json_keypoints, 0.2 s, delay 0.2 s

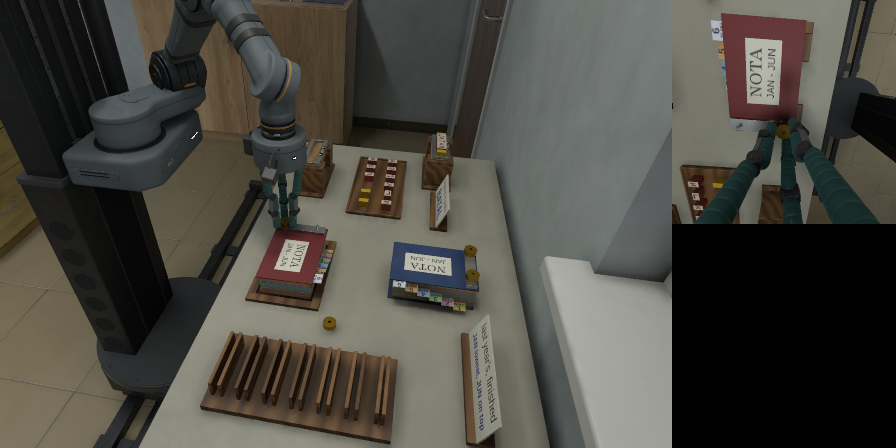R 443 -111 80, 0 0 -100, -69 -72 0, 23. Base. Camera 664 -827 655, -12 77 -62, 99 17 2
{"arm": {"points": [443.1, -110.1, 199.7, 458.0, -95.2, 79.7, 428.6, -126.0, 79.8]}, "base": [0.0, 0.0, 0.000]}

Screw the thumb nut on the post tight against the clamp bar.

{"arm": {"points": [443.1, -110.1, 200.7, 464.7, -89.0, 80.7, 422.0, -132.1, 80.8]}, "base": [0.0, 0.1, 0.000]}
